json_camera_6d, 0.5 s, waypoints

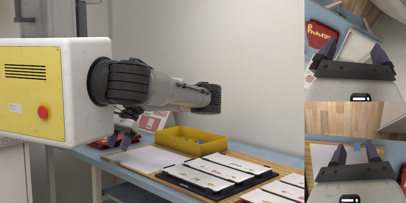R -131 162 1437, -36 89 -29, -80 -14 58, 54. L -441 -38 1665, 1 99 17, -85 -8 53, 94. Base. Camera 475, -1 -99 -17
{"right": {"position": [-0.131, 0.162, 1.437], "rotation": [-0.476, -0.441, -0.761, -0.801, -0.139, 0.582], "gripper": 0.054}, "left": {"position": [-0.441, -0.038, 1.665], "rotation": [-0.531, 0.150, -0.834, -0.847, -0.079, 0.525], "gripper": 0.094}, "base": [0.000, 0.000, 0.000]}

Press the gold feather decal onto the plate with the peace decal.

{"right": {"position": [-0.142, 0.177, 1.430], "rotation": [-0.504, -0.472, -0.723, -0.775, -0.121, 0.620], "gripper": 0.054}, "left": {"position": [-0.441, -0.038, 1.665], "rotation": [-0.531, 0.151, -0.834, -0.847, -0.079, 0.525], "gripper": 0.094}, "base": [0.000, 0.000, 0.000]}
